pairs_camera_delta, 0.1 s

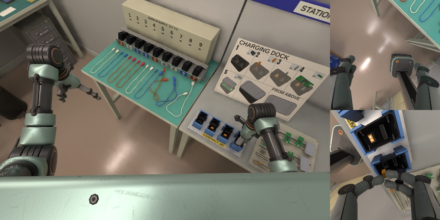R 373 152 783, 8 61 79, 80 -51 31, 0, tips 0 -10 129, 12 9 131, -12 6 130. L -367 -54 705, 0 48 88, 100 -1 1, 126, tips 0 75 145, 12 -74 147, -12 -74 147. Base. Camera 1645, 0 -47 -88

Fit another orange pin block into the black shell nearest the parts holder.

R: position x=+0 y=+1 z=+2 rotation rx=+0.0 ry=-0.2 rz=-0.4 thumb thumb_x=+0 thumb_y=+1 thumb_z=-1 index index_x=+0 index_y=-2 index_z=-1 middle middle_x=+0 middle_y=+0 middle_z=+0 | L: position x=+0 y=+0 z=+0 rotation rx=+0.0 ry=+0.1 rz=+0.0 | base forward=+0 left=+0 turn_left=+0.0
